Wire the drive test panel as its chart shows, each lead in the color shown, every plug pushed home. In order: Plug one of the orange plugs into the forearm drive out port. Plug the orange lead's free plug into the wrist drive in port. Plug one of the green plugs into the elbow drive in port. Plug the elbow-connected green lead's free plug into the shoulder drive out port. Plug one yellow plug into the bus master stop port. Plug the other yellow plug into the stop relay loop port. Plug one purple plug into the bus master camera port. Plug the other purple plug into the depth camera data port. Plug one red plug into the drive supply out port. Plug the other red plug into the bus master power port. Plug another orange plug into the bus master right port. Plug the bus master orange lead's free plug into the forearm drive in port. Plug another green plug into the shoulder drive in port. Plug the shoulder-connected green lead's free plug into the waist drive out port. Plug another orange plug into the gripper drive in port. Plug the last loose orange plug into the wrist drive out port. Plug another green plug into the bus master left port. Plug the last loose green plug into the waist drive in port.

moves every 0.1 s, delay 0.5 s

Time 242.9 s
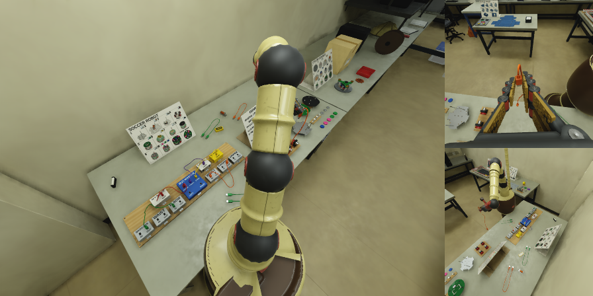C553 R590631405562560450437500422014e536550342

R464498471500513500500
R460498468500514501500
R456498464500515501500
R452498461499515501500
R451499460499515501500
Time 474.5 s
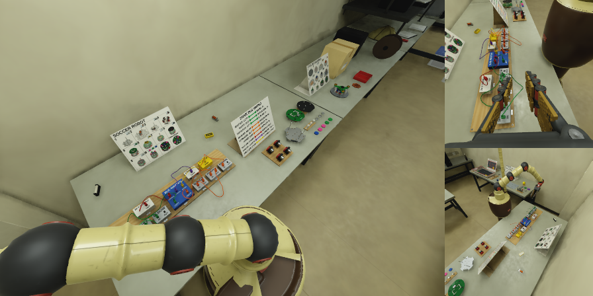C553 R394690274562562549563499422031e433582256

R518497518500500500540
R526495529500500500540
R531494535500500500540
R537494541500500500540
R540494544500500500540
R541493546500500500540
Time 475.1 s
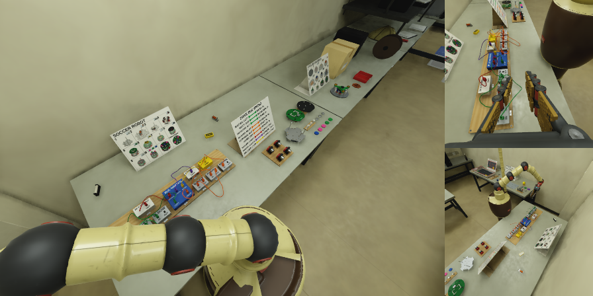C553 R398690277562561549563498422031e435579258

R541493546501500500540
R541493546501500500540
R542493546500500500540
R542493546500500500540
R542493547501500500540
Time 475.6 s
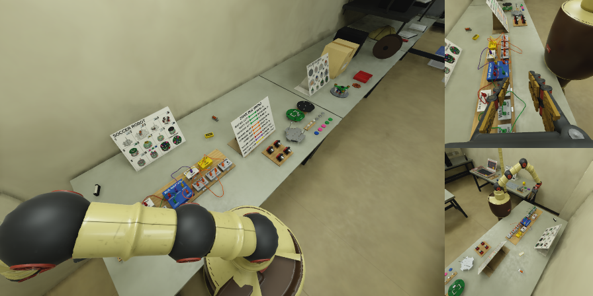C553 R414688296562562548563498422055e443566269

R541494547501500500537
R540494546
R538494542
R535494538
R529494532
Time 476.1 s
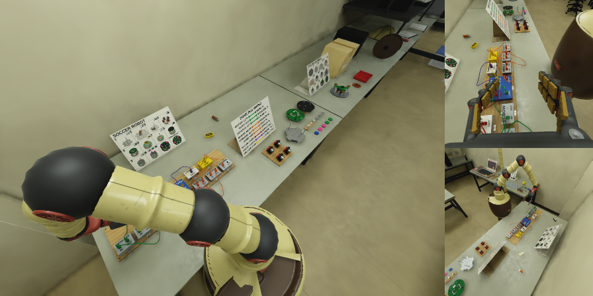C553 R434686320562562548562498422099e453556282

R523495526
R516496518
R510497511
R505498505
hold
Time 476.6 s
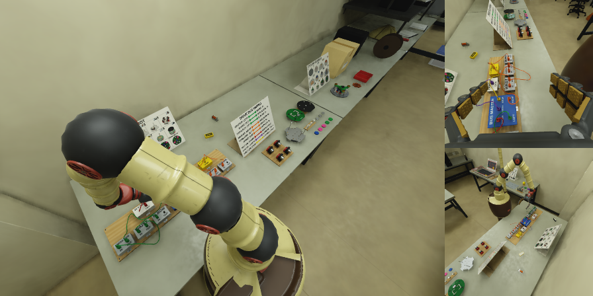C553 R453684342562562548562498422131e463550294

hold
hold
R502498501
hold
hold
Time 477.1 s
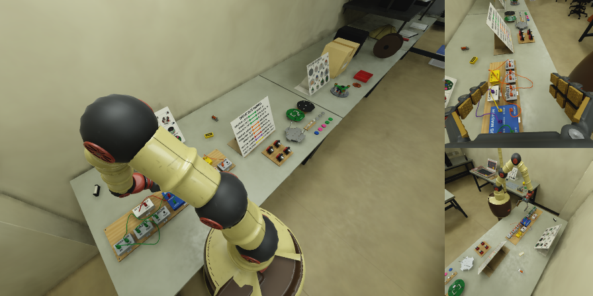C553 R459683348562562548562499422131e465549297

hold
hold
hold
hold
hold
